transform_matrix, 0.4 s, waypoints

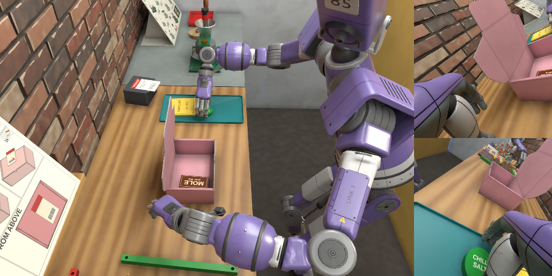R 457 -352 812, 0 0 -100, 16 99 0, 72, tips 15 4 124, 21 90 125, 4 90 126, -12 91 121. L 543 257 892, 22 -21 -95, -68 67 -31, 42, tips 15 -18 124, 21 -75 125, 4 -75 125, -12 -75 121. Base. Camera 395 828 1752, 4 -73 -69, -100 -4 -1
right matrix: -0.987 0.164 -0.003 0.457 0.164 0.987 0.003 -0.352 0.003 0.002 -1.000 0.812; gripper: 0.072; thumb: 0.015 0.004 0.124; index: 0.021 0.090 0.125; middle: 0.004 0.090 0.126; ring: -0.012 0.091 0.121
left matrix: -0.700 -0.679 0.219 0.543 -0.714 0.667 -0.215 0.257 0.000 -0.307 -0.952 0.892; gripper: 0.042; thumb: 0.015 -0.018 0.124; index: 0.021 -0.075 0.125; middle: 0.004 -0.075 0.125; ring: -0.012 -0.075 0.121
base: 0.000 0.000 0.000

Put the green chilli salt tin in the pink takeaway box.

right matrix: -0.987 0.164 -0.003 0.457 0.164 0.987 0.001 -0.352 0.003 0.000 -1.000 0.800; index: 0.021 0.091 0.125; middle: 0.004 0.091 0.126
left matrix: -0.700 -0.679 0.219 0.543 -0.714 0.667 -0.214 0.257 0.000 -0.306 -0.952 0.892; index: 0.021 -0.074 0.125; middle: 0.004 -0.076 0.125
